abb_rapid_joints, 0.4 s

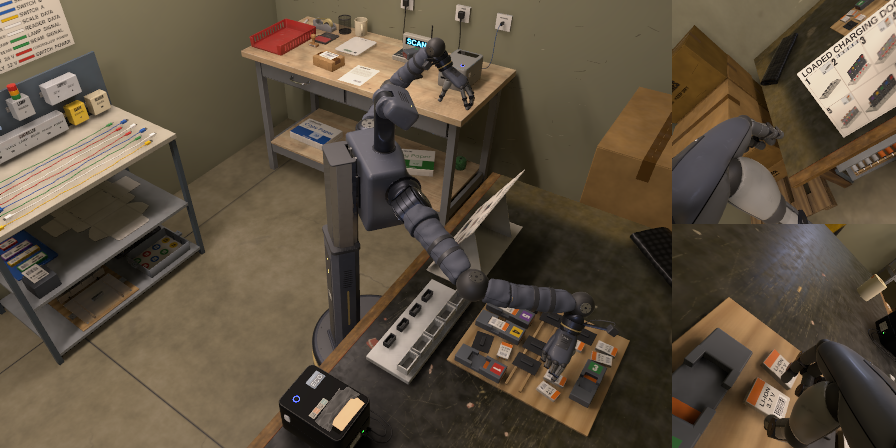R joints 40 76 -41 59 49 -103 119, 350 -747 899, 0 0 -100, -79 -62 0, 27, tips 15 18 124, 15 76 125, 6 44 74, -10 40 66, -21 39 59. L joints 91 59 -38 109 107 -102 7, 420 250 1255, 0 0 -100, -65 76 0, 96, tips 15 12 123, 21 -106 124, 4 -106 125, -13 -107 122, -28 -104 102. Torso joints 693. Base. Camera -484 -1531 2362, 17 73 -66, 97 -26 -4
T_ROB_R: MoveAbsJ [40.1,75.5,-41.4,58.9,48.7,-102.9,118.7], vmax, fine, tool0;
T_ROB_R: g_MoveTo 26.5;
T_ROB_R: Set_thumb [14.6,18.1,124.2];
T_ROB_R: Set_index [14.7,75.7,125.3];
T_ROB_R: Set_middle [6.1,43.5,73.8];
T_ROB_R: Set_ring [-9.9,40.1,65.8];
T_ROB_R: Set_little [-21.2,38.6,59.4];
T_ROB_L: MoveAbsJ [90.6,59.0,-37.5,108.6,106.6,-102.5,7.1], vmax, fine, tool0;
T_ROB_L: g_MoveTo 96.0;
T_ROB_L: Set_thumb [15.1,12.0,123.1];
T_ROB_L: Set_index [21.1,-105.7,124.2];
T_ROB_L: Set_middle [4.0,-106.2,125.3];
T_ROB_L: Set_ring [-12.5,-106.9,121.5];
T_ROB_L: Set_little [-28.1,-104.4,102.2];
Set_torso [692.8];
Set_base [0.0,0.0,0.0];

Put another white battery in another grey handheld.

T_ROB_R: MoveAbsJ [38.1,74.0,-41.7,57.2,48.8,-100.2,119.7], vmax, fine, tool0;
T_ROB_R: g_MoveTo 19.2;
T_ROB_R: Set_thumb [14.6,22.6,124.2];
T_ROB_R: Set_index [14.7,71.2,125.3];
T_ROB_R: Set_middle [6.3,43.5,74.0];
T_ROB_R: Set_ring [-10.0,40.0,65.8];
T_ROB_R: Set_little [-20.7,38.6,59.2];
